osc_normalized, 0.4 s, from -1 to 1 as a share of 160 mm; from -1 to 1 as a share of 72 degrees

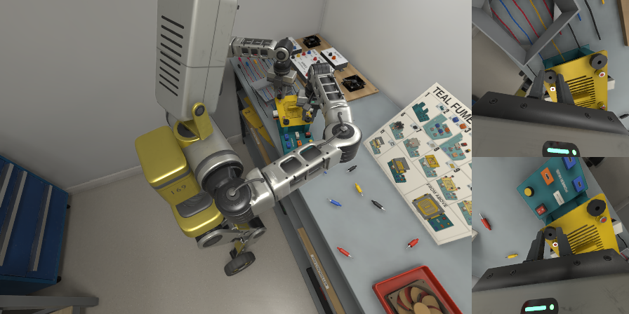R 491 23 955, 0 0 -100, -72 70 0, 24. L 475 200 954, 0 0 -100, 53 -85 0, 23. Base. Camera -1 -421 1640, 18 53 -83, 88 -47 -10

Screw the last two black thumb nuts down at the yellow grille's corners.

[0.000, 0.000, 0.000, 0.000, -0.002, -0.001, 0.29, 0.000, 0.000, 0.000, 0.001, 0.000, 0.004, 0.31, 0.000, 0.000, 0.000]
